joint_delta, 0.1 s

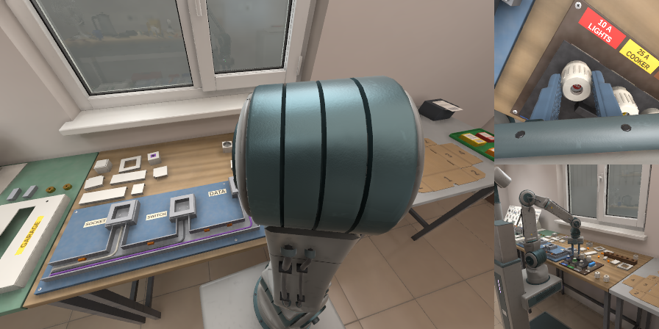R joints 78 -11 50 133 10 54 111, 335 -113 64, 0 0 -100, 57 -82 0, 32. Torso joints 355. Base. Camera 1 125 550, 68 -22 -70, -31 -95 0

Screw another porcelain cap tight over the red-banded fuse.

R550488540501517501771469 B500500500
